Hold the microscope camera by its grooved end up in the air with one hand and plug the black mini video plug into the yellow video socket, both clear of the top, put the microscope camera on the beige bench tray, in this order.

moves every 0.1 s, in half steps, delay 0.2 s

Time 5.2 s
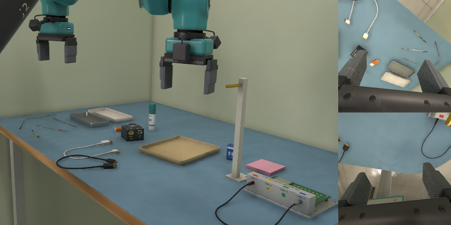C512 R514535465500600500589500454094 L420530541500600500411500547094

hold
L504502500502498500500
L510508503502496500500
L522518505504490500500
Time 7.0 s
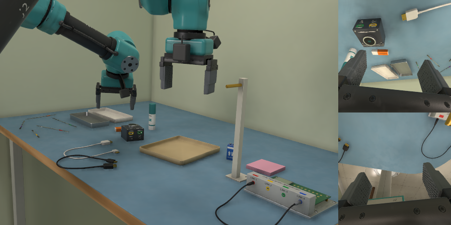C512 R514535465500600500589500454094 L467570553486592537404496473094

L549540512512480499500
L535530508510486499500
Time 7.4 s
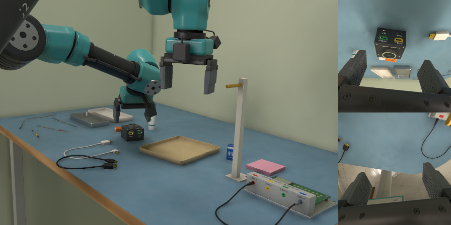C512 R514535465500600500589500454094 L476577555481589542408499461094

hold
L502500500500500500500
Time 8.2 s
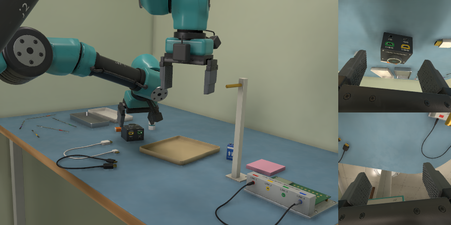C512 R514535465500600500589500454094 L478579556480588543409500458094

L485524528511500505492
L482532534513500506500
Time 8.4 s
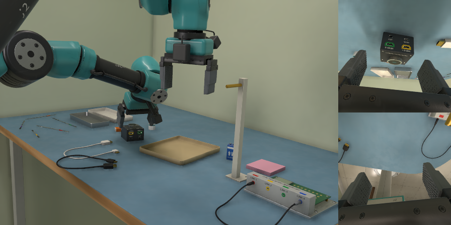C512 R514535465500600500589500454094 L477581558479587546409500458094

L484530536515500506488
L486526531511500505500
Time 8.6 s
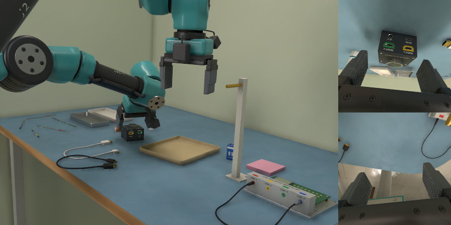C512 R514535465500600500589500454094 L475584561477584550409500458086

L489522523509502505496
L492512515
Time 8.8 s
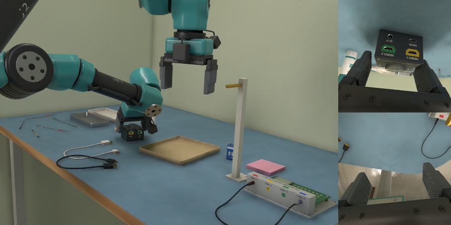C512 R514535465500600500589500454094 L473587565475581553409500458078

L497504510504500500500
L500502504
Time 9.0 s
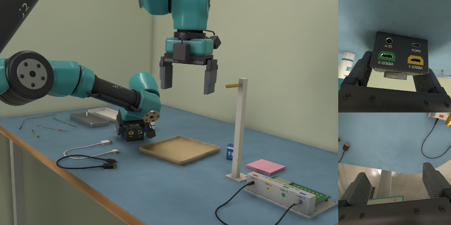C512 R514535465500600500589500454094 L472589567475579555409500459074

hold
hold
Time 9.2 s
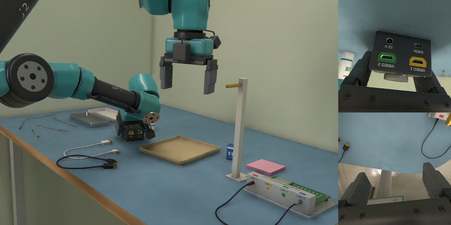C512 R514535465500600500589500454094 L472589567475579556409500459074

L500500500500500500460
L500500500500500500460
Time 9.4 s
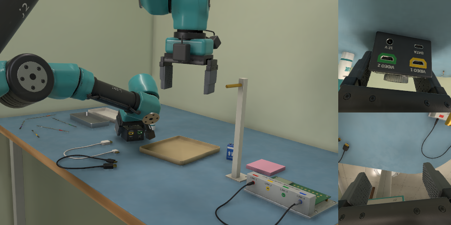C512 R514535465500600500589500454094 L472589567475579556409500459074

L500500500500500500460
L500500500500500500460
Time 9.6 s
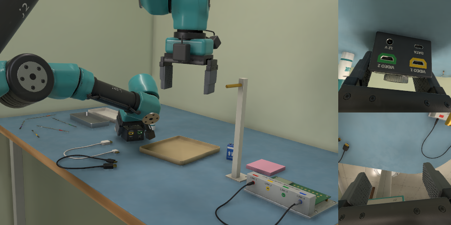C512 R514535465500600500589500454094 L472589567475579556409500459062

L500500500500500500490
L500500500500500500490
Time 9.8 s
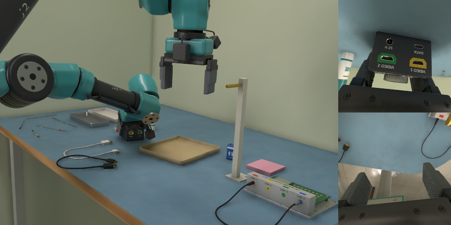C512 R514535465500600500589500454094 L472589567475579556409500459060

L500500500500500500490
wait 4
L496494500
L492486497500498500500
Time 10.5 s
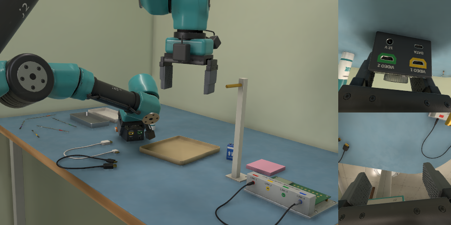C512 R514535465500600500589500454094 L472589567475579556409500459060

L484476496500494500500
L473472493500492500500
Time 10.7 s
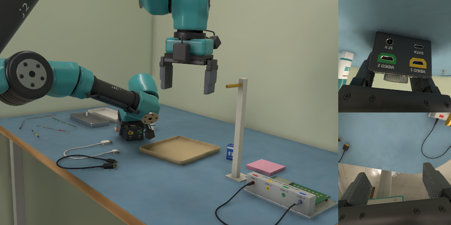C512 R514535465500600500589500454094 L471587567474579556409500458060

L453470488500486500500
L434474482498480500500
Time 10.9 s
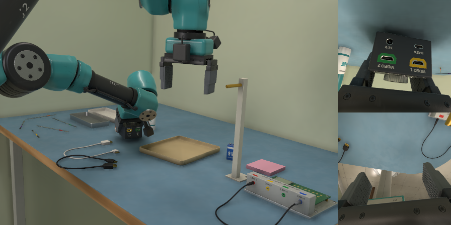C512 R514535465500600500589500454094 L468585566473578556410500456060

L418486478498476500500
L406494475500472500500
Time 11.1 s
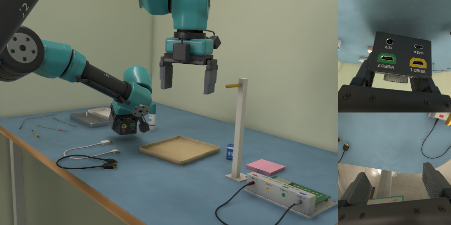C512 R514535465500600500589500454094 L462582564469579553414500449060

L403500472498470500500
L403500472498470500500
